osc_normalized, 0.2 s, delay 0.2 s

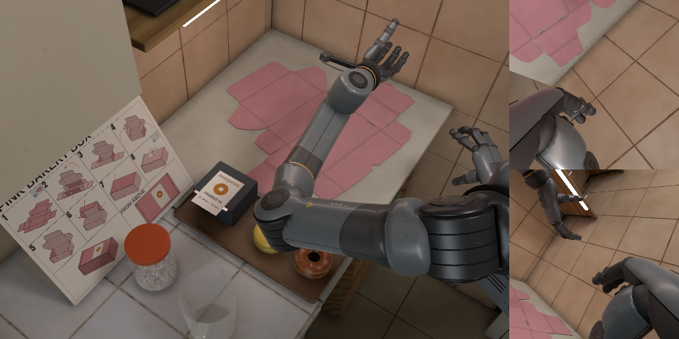R 350 -182 1057, 76 -14 -64, 58 -30 76, 96, tips 17 -13 122, 29 106 123, 6 107 125, -18 107 121. L 599 -140 1254, 30 -84 46, -23 40 89, 96, tips 17 13 122, 29 -106 123, 6 -107 125, -18 -107 121. Base. Camera -93 639 1995, 54 -32 -78, -51 -86 1

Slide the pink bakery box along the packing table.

[0.000, 0.000, 0.000, 0.000, 0.000, 0.000, -1.00, 0.000, 0.000, 0.000, 0.000, 0.000, 0.000, 0.000, 0.000, 0.000, 0.000, 0.000, 0.000, 0.117, 0.063, -0.142, -0.394, 0.671, 0.207, -1.00, 0.000, 0.000, 0.000, 0.000, 0.000, 0.000, 0.000, 0.000, 0.000, 0.000, 0.000, 0.000, 0.000, 0.000, 0.000]
